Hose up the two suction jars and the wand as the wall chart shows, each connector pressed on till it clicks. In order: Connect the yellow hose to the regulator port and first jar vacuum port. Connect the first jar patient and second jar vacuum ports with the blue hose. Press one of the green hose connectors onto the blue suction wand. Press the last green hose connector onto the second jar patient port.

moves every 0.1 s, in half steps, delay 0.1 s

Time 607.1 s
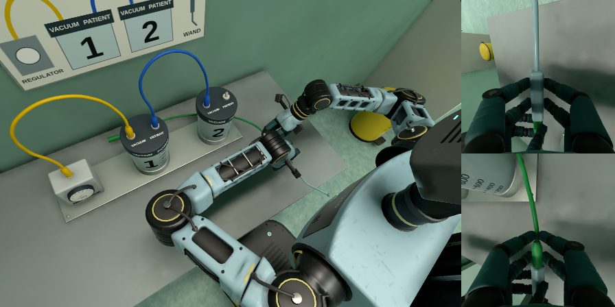C561 R558684372458590487573542554002t519490632i519508632m481511629r481486631e657643384 L569685353541584534430553452012t518512629i519484630m481485630r481513630e488635285

R495498504 L500500496
hold
R496498503
hold
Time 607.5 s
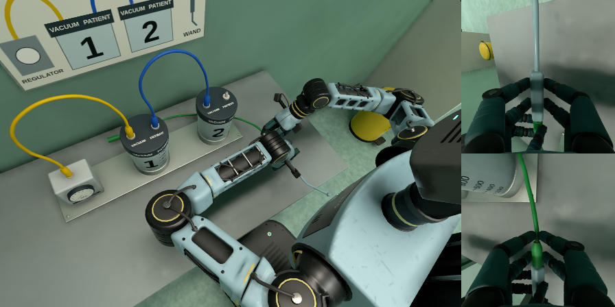C561 R557684372458590486573542554002t519490632i519508632m481511629r481486631e656643384 L569685354541584534431553452012t518513629i519484630m481485630r481513630e488635285

hold
R499498502
R500498500t500539468i500452446m500454454r500549452
R501498498t500516489i500471478m500475484r500528482
Rt500486499i500507497m500511500r500492499
Rt500477500i500527500m500523502r500480501
Rt500474500i500532500m500527501r500478500
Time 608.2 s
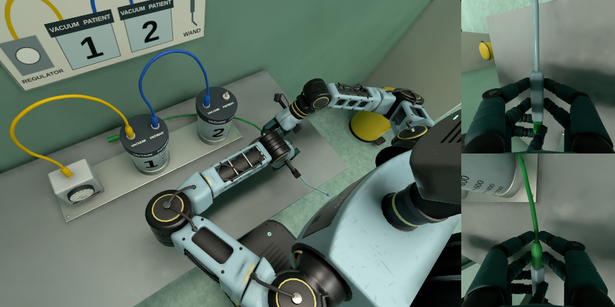C561 R557684372458590486573542554003t518488630i519507630m481512629r481484630e656643384 L569685353541584534431553452012t518513629i519484630m481485630r481513630e488635285

R503494499t500485500i500524501m500519501r500483501 L500498496
R511468505t500496500i500509500m500507500r500494500 L493498487
R519442516500498500500i500501500 L482500477499502502500
R524426528505480498500m500499500r500501500 L457502458500518509500
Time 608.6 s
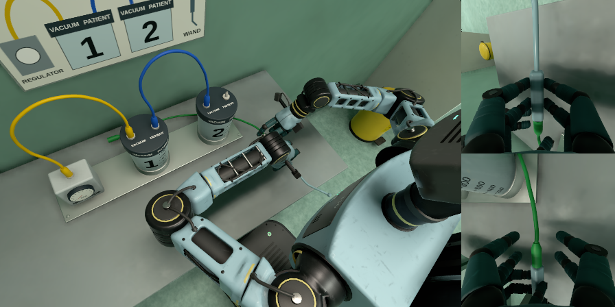C561 R558682373458590486573542554054t518465631i519535631m481535631r481465631e657643384 L569685353541584534431553452012t518512629i519484630m481485630r481514630e488635285

R524426537511460497500i500499500 L430502439498534517500
R518440540516442495500r500501500 L408504426499548524500e453460433
R509456540519434494500 L394504421498554526500
R502474539520432492500 L385504417498556526500
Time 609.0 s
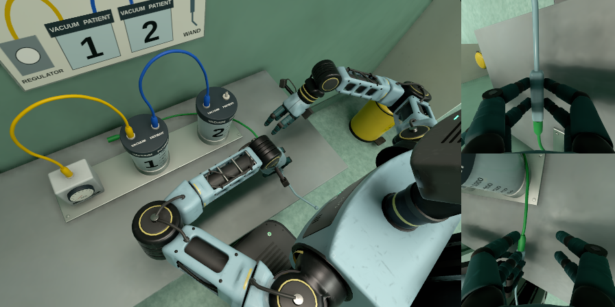C561 R562671378462591484563538568053t518466631i519535631m481535631r481465631e657638386 L560685345539588528421548462012t518512629i519484630m481485630r481514630e482632277

R499486542520434492500 L380504414498554526500
R495496540517436493500 L376504409498552526500
R493502539517440493500 L374504408498550526500
R490508537517442493500 L372504408496550525500
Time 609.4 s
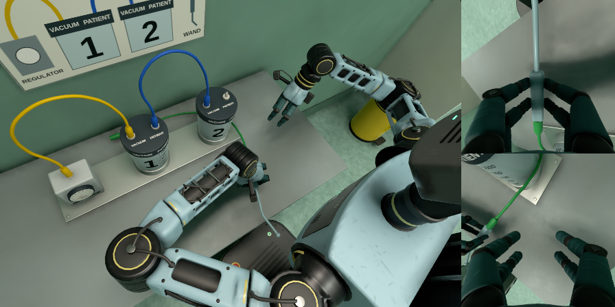C561 R562668385472594481534528590053t518466631i519534631m481535631r481466631e650639389 L540687331533593517407535488012t518512629i519484630m481485630r481513630e476627262

R490510537516444495500 L374504408497548523500e491472394
R488516537516444495500 L371504409497546523500e498472394
R488518537516444495500 L373504410497546523500
R488522537518446496500 L373504410497546523500
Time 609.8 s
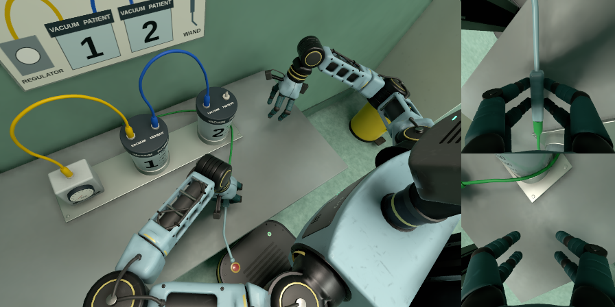C561 R560670392482597481504520598053t518466631i519534631m481535631r481466631e643640390 L519688316524597508404523514012t518512629i519484630m481485630r481513630e474622244

R487524534518446496500 L373506410497546523500
R487526534516444495500 L371506409497546523500
R485528533516444495500 L371504409497546523500
R485532533517442493500 L371504409497544523500
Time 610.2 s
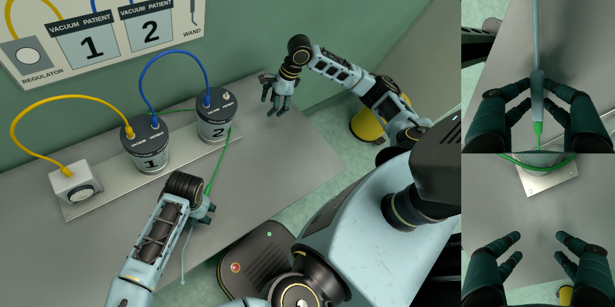C561 R558675399491599486470510595053t518466631i519534631m481535631r481466631e635640391 L496689300512599502409510541012t518512629i519484630m481485630r481513630e478620223

R486532531519440494500 L370504411498540521500
R487534529519440494500 L371504409498532517500
R488536528518442496500 L372504412498522513500
R488536523515452497500 L379502416498512508500
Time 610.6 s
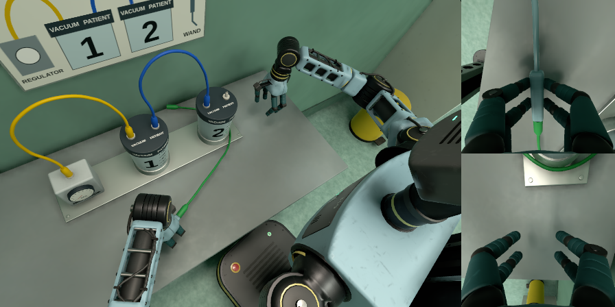C561 R556680404497600493444504583053t518466631i519534631m481535631r481466631e631640392 L477690288503600501418502558012t518512629i519484630m481485630r481513630e482619213

R493534519511464497500 L389502423
R495530513 L407500437
R498522508 L429500450
R500514504 L457498469
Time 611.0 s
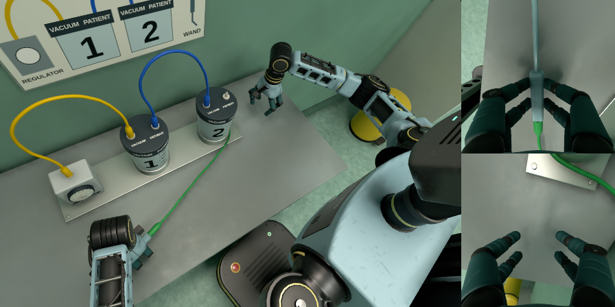C561 R554686407500600499426501567053t518466631i519534631m481535631r481466631e628641391 L457690274500600500422500562012t518512629i519484630m481485630r481513630e487618205

L480498483
L494498495
hold
hold
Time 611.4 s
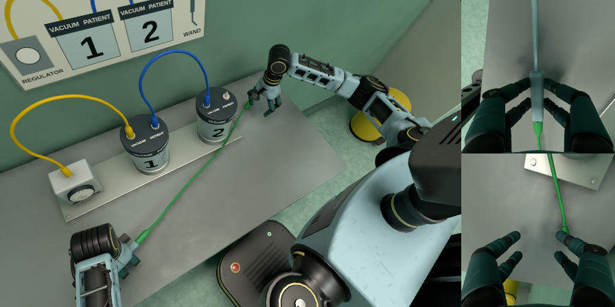C561 R554687408500600500426500567053t518466631i519534631m481535631r481466631e628642391 L453690271499600500422500562012t518512629i519484630m481485630r481513630e487618205

hold
hold
L504498500
R504500500 L505496503
hold
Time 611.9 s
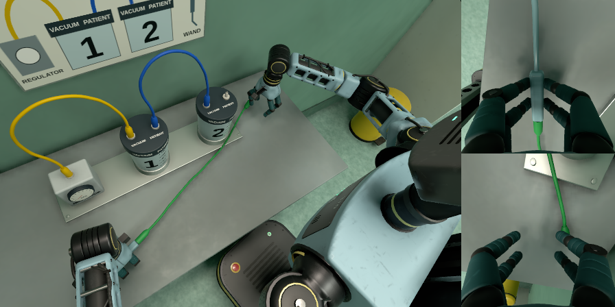C561 R554687408500600500426500567053t518466631i519534631m481535631r481466631e628642391 L453690272499600500421500562012t518512629i519484630m481485630r481513630e487618205

hold
hold
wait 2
R486500511499490502500
R467500521498480504500
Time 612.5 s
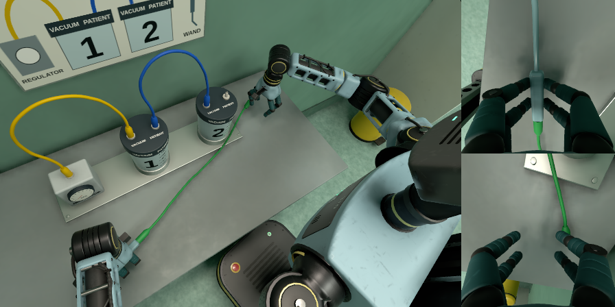C561 R554687408500600499425500566053t518466631i519534631m481535631r481466631e628642391 L453690272499600500421500562012t518512629i519484630m481485630r481513630e487618205

R451502531498472504500
R443502536498468504500
R450502533498470504500
R460500526498476504500
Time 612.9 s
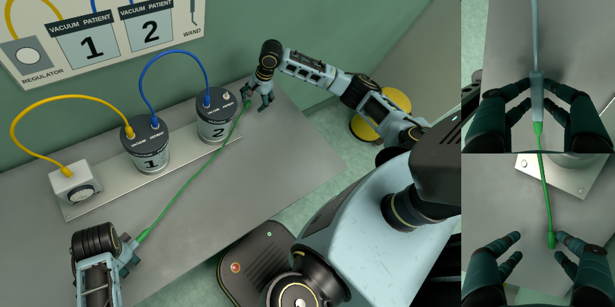C561 R546688413499600498416500555053t518466631i519534631m481535631r481466631e621641391 L453690272499600500421500562012t518512629i519484630m481485630r481513630e487618205

R477498515
R487498507499492502500
hold
hold
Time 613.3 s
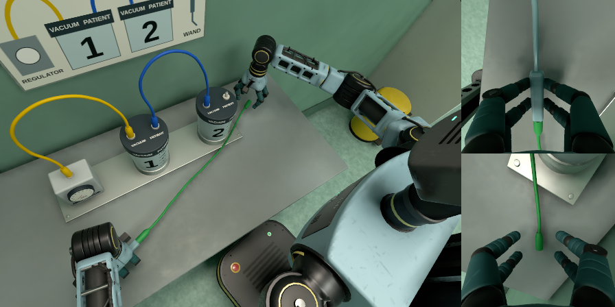C561 R542688415498600496412500548053t518466631i519534631m481535631r481466631e615640390 L453690272499600500421500562012t518512629i519484630m481485630r481513630e487618205

hold
hold
R503514499t500505500i500495500m500495500r500505500
R502528501500498500500
R502542501499496502500t500505500i500495500m500495500r500505500
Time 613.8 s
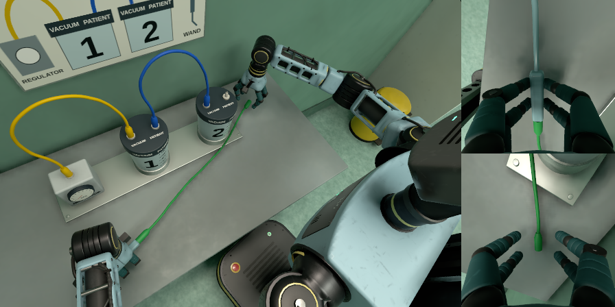C561 R541689416498600496412500547048t518468631i519533631m481533631r481468631e614640390 L453690272499600500421500562012t518512629i519484630m481485630r481513630e487618205

R501548503499496502500t500505500i500495500m500495500r500505500e496510495
R502548501t500505500i500495500m500495500r500505500
R502542501500498500500t500505500i500495500r500505500
R503532499500498500500t500505500i500495500m500495500r500505500
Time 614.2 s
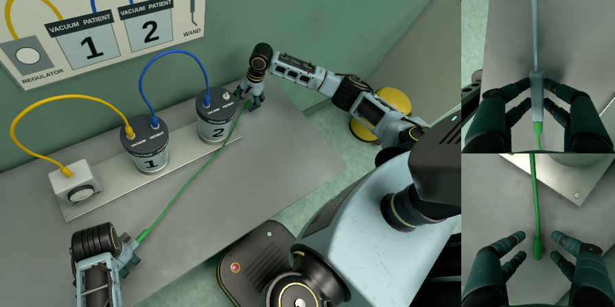C561 R541697416498600496411500545035t518475631i519526631m481527631r481474631e614642389 L453690272499600500421500562012t518512629i519484630m481485630r481513630e487618205

R501522498t500505500i500495500m500496500r500505500
R503512499t500505500i500495500m500496500r500505500
Rt500505500i500495500m500496500r500505500
Rt500505500i500495500m500496500r500505500
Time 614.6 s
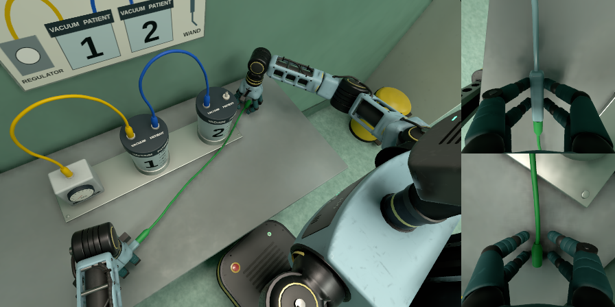C561 R541700416498600496411500545025t518480631i519521631m481523631r481478631e613643389 L453690272499600500421500562012t518512629i519484630m481485630r481513630e487618205

Rt500505500i500495500m500496500r500505500
Rt500505500i500495500m500496500r500505500
Rt500505500i500495500m500496500r500505500
Rt500506500i500495500m500496500r500505500
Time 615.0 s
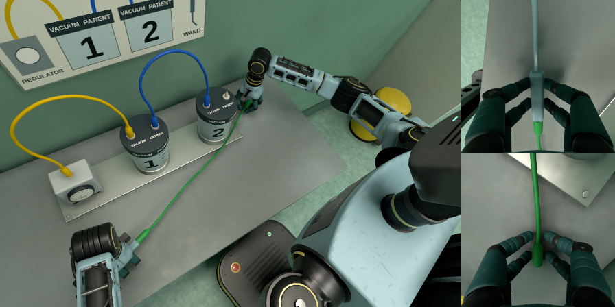C561 R541700416498600496411500545012t518487631i519515631m481518631r481484631e613643389 L453690272499600500421500562012t518512629i519484630m481485630r481513630e487618205

Rt500506500i500495500m500496500r500505500
Rt500506500i500495500m500496500r500505500
Rt500506500i500495500m500501500r500501500
Rt500507499i500494499
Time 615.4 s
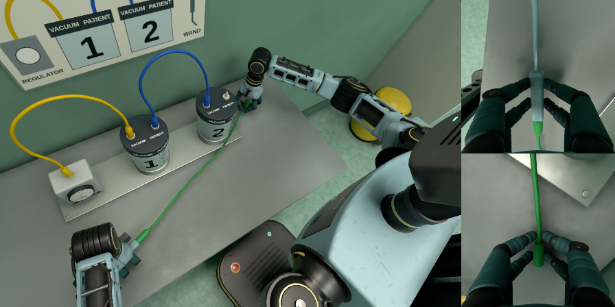C561 R541700416498600496411500545005t518492632i519513632m481516631r481485632e613643389 L453690272499600500421500562012t518512629i519484630m481485630r481513630e487618205

Rt500503499i500497499m500499500r500502499
Rt500520488i500471483m500472486r500529485
Rt500534473i500453459m500452463r500547462
Rt500542459i500447436m500447441r500551440 L503498499
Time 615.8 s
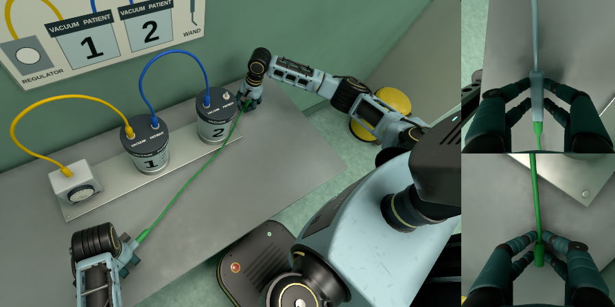C561 R541700416498600496411500545003t518493632i519512632m481515631r481488631e613643389 L453690272499600500421500562012t518512629i519484630m481485630r481513630e487618205

Rt500542460i500448437
Rm500448442r500550441
Rt500542461
Ri500449439
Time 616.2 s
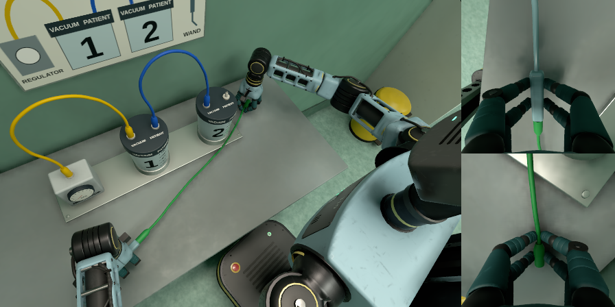C561 R541700416498600496411500545002t518492631i519511631m481514631r481489630e613643389 L453690272499600500421500562012t518512629i519484630m481485630r481513630e487618205

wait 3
Re500480509
Re500468513
Re501458516
R505486496499500502500 L509496505
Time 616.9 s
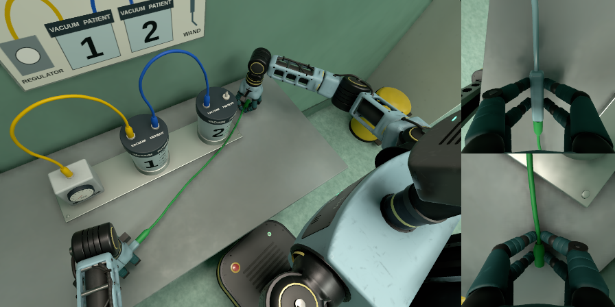C561 R541700416498600496410500545002t518492631i519510631m481514631r481489630e614639390 L453690272499600500421500562012t518512629i519484630m481485630r481513630e487618205

R508462488498500504500e520468513 L518490514
R510436480495502518500e548474516 L523488521t501462469
R512422477492504538500e584480516 L522488523
R510420476488506554500 L518492523
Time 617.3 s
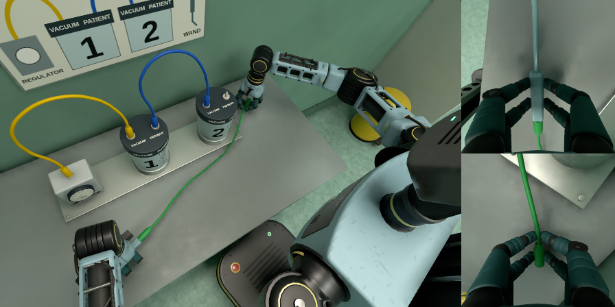C561 R541696414495600495411497545002t518492631i519510631m481514631r481489630e617635392 L455689274499600500421500562012t519512629i519484630m481485630r481514630e487618205

R510424476485510564500 L511496522
R508426475483514568500 L508500520
R506426476483516568500 L502504519
R504426475483520568500 L500506518
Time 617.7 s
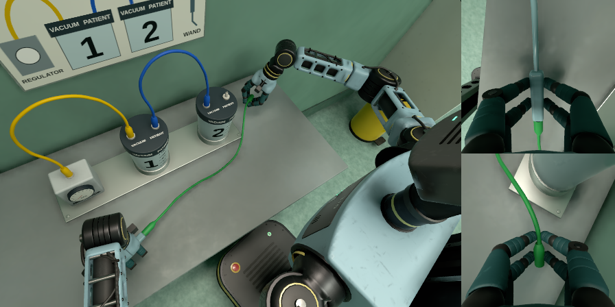C561 R542683410463592490418473550002t518492631i519510631m481514631r481489630e635634393 L457689277499600500421500562012t519512629i519484630m481485630r481514630e486618208

R502426474484522566500 L498506517
R500426473482526565500 L496508516500496500500
R496426473482530565500 L494508515
R494428472481532564500 L494510515502494501500
